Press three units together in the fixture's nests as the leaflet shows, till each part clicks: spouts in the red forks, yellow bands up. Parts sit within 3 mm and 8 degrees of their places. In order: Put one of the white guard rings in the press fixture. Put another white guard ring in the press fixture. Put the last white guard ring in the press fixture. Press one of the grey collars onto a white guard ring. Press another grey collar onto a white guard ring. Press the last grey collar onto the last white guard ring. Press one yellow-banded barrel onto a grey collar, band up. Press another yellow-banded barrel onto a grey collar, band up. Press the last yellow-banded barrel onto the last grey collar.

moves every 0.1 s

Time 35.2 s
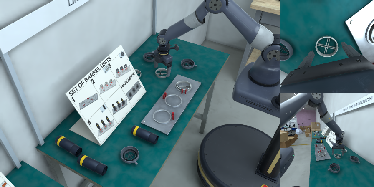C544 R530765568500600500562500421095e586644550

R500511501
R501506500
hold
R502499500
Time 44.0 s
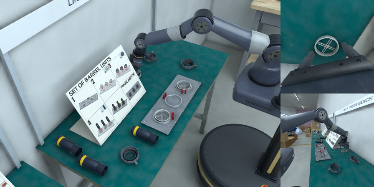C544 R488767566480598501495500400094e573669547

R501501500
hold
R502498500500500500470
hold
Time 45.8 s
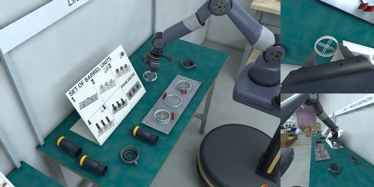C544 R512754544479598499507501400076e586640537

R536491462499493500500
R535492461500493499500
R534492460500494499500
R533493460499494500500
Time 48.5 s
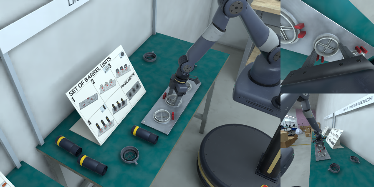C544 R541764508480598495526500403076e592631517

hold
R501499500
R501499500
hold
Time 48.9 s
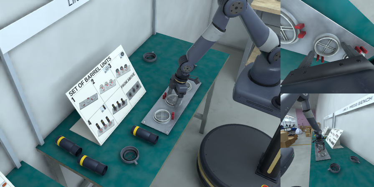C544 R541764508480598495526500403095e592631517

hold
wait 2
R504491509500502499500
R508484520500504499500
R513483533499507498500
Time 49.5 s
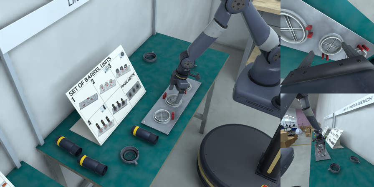C544 R543760514481598495521499402095e595628520

R517487542499510497500
R519490547499513496500
R519492548499514496500
R519494549499515496500
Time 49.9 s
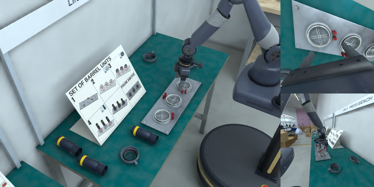C544 R551756535486599496502497400095e600624531

R519496549499517495503
R520497550499518495500
R520497549500517495500
R520498549500516495500
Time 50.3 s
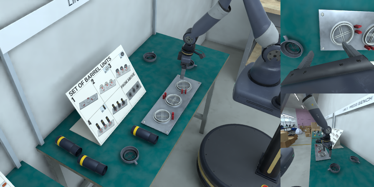C544 R559754556493600498476496403098e604623542

R519499548500516496500
R519501549501516496500
R519501548501514496500
R518503545501512497500
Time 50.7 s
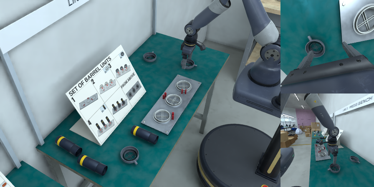C544 R567755578498600499454498411098e607624554

R516504540501510497500
R510508527
R505510513501502499500
R502508504
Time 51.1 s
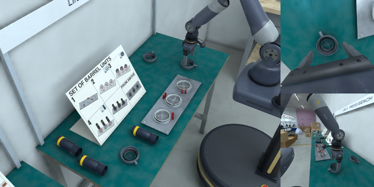C544 R570758588500600500447500415098e608628562

R501504500
hold
hold
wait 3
R500509500500501500500
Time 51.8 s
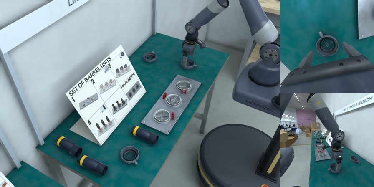C544 R570759588500600500447500415098e607628562

R500518501500502500500
R500519501
R500514500
R500507500
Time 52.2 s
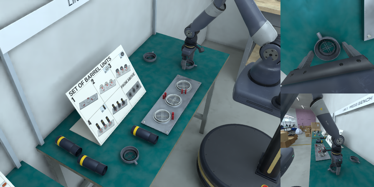C544 R570767588501600500446500416098e603633565

hold
R501500500
R501500500500501501472
hold
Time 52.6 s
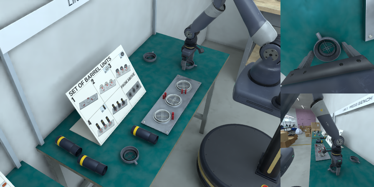C544 R570767588500600500446500416092e603634565

R501499500500500500500
hold
hold
hold
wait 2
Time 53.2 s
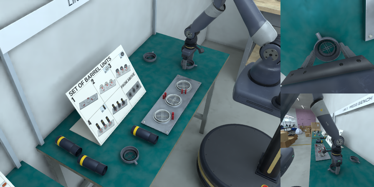C544 R570767588500600500446500416081e603634565

R500489495500502500500
R498478490500506500500
R497476484500511500500
R497481478500515500500
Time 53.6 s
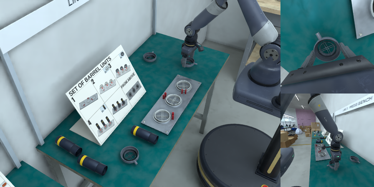C544 R569760584500600500438500422081e606628560

R496486476499517500500
R495489476499518500500
R495491477500518501500
R496493477500517501500
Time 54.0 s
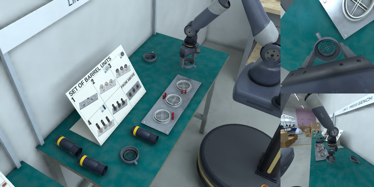C544 R567756575500600500421500438081e607624553

R496494478499517500500
R495495478499518500500
R496496478500518500500
R496496479500517500500
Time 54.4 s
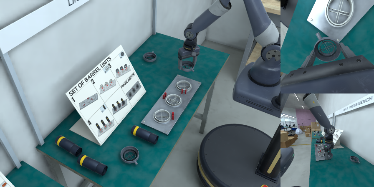C544 R565753564500600500407500465081e606622547

R495496478499517501500
R495497478499518501500
R496498477499518500500
R496499477500517500500
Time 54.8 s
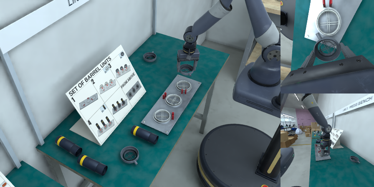C544 R562752554500600500400500491081e606621541

R495499475500517500500
R495500473499518500500
R494501472499517500500
R494503473499515501500
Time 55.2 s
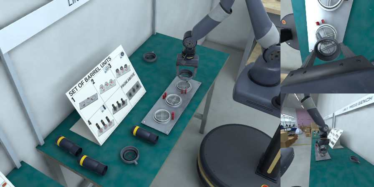C544 R560752542500600500402500517081e604621535

R496507480500510501500
R499511489500505500500
R500508496
R500504499
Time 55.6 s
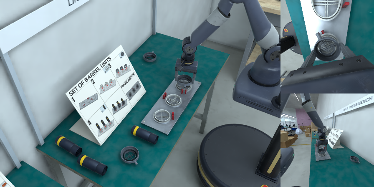C544 R559756536500600500404500527081e601623532

hold
R501500501
hold
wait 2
R501505501
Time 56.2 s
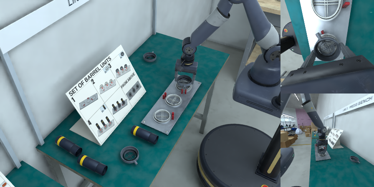C544 R559757536500600500404500527081e600624532

R502511502
R501512502
R501510501
R501509501
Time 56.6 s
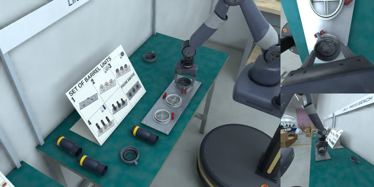C544 R559761537500600500404500527081e597627533

R501509501
R501509500
R501511500
R501511501
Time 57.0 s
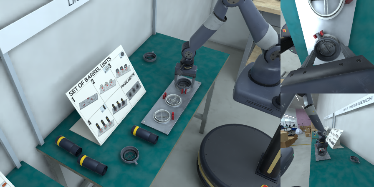C544 R559763537500600500404500527081e595628533

hold
R501511501500500500500
hold
R501509501
R501505501
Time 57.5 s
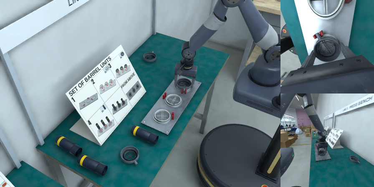C544 R559763537500600500404500528081e595628533

R501500501500499500518
R501499501
hold
hold
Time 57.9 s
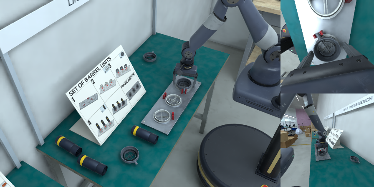C544 R559763537500600500404500527099e596628533

hold
R501499500
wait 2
R499488502
R496477507500501500500
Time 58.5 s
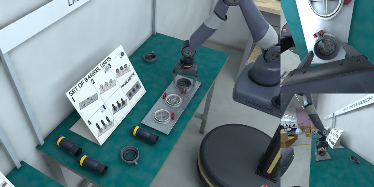C544 R558760538500600500404500527099e597627533

R487479522500503500500
R478488536500505500500
R474494543500506500500
R473495544500508500500
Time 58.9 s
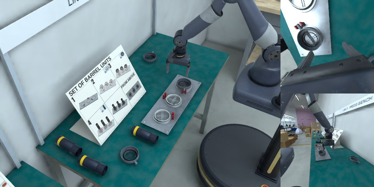C544 R550755551500600499406500533099e598627540

R472497544500509500500
R472498545501510500500
R473498544501510500500
R473498544501510501500
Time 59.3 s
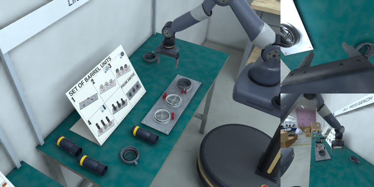C544 R535754572501600500412501548099e593635549

R472499544500510501500
R472500544500510501500
R472501544501509500500
R473502543501508500500
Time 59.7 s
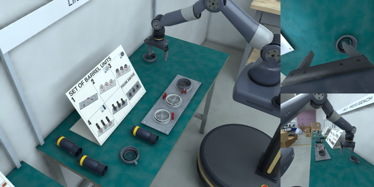C544 R522754591501600500420501560099e587648559

R475503540500507501500
R478504536500506501500
R485507524
R493510512501501501500
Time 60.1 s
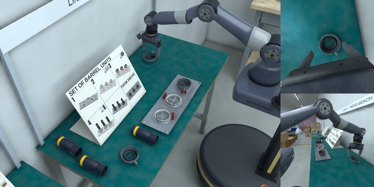C544 R514757604501600499425501566099e583665567

R497507504501501501500
R499503501
hold
R501500500
hold
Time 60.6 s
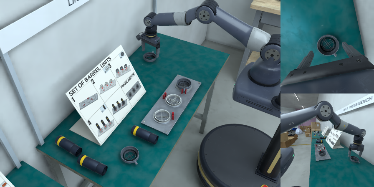C544 R513759605500600500425500566099e582668568

hold
hold
R501509500500501500500
R501518501500502500500
R501520501
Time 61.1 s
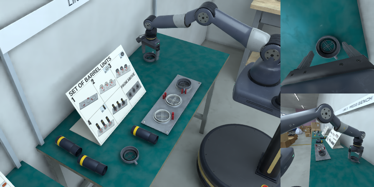C544 R513765605500600500426500568099e582670568

R500514501
R500508501
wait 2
R501499500500500500471
hold
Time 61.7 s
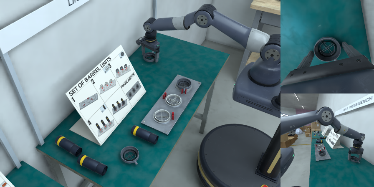C544 R513768606500600500426500568099e581674569

hold
hold
hold
hold
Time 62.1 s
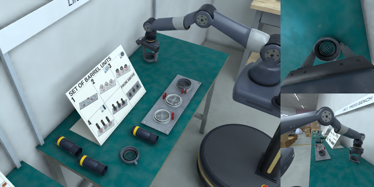C544 R513768606500600500426500568081e581674569

hold
hold
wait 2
R504489492500498500500
R507478482500495500500
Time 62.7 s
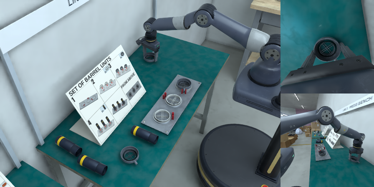C544 R513766604500600500426500567081e581671568

R510475468500490500500
R513480458500485500500
R514484454500482500500
R514488455500481500500
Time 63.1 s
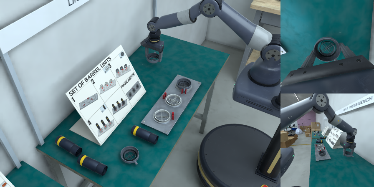C544 R518757588500600501414499550081e584653559

R513491457499481500500
R513493460499482499500
R513494461500482499500
R512495462500481500500
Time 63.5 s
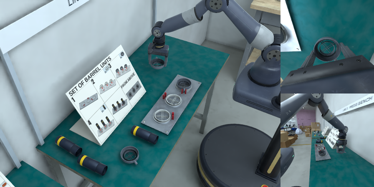C544 R524755570500600500403500524081e587642549

R511495464500481500500
R512496463500481500500
R512497463500482500500
R512497463499482500500
